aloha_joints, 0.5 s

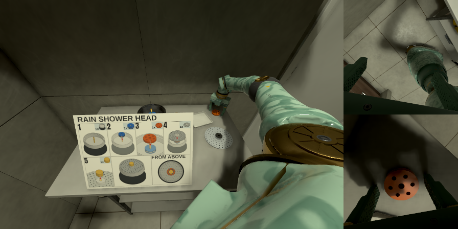R joints 80 69 -105 40 -90 78 -157, 405 -691 16, 0 1 -100, -98 -20 0, 76. L joints 15 138 -3 118 162 -89 44, 344 386 351, 0 0 -100, 0 -100 0, 110. Torso joints 324. Base. Head -41 42. Camera 134 -55 547, 56 -49 -67, -66 -75 0
[0.258, 2.403, -0.044, 2.065, 2.829, -1.551, 0.759, 1.00, 1.399, 1.204, -1.841, 0.690, -1.567, 1.353, -2.742, 0.69, 0.324, 0.000, 0.000, 0.000, -0.716, 0.733]

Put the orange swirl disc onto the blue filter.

[0.257, 2.404, -0.044, 2.065, 2.828, -1.550, 0.759, 1.00, 1.388, 1.202, -1.838, 0.688, -1.559, 1.344, -2.740, 0.38, 0.324, 0.000, 0.000, 0.000, -0.716, 0.733]
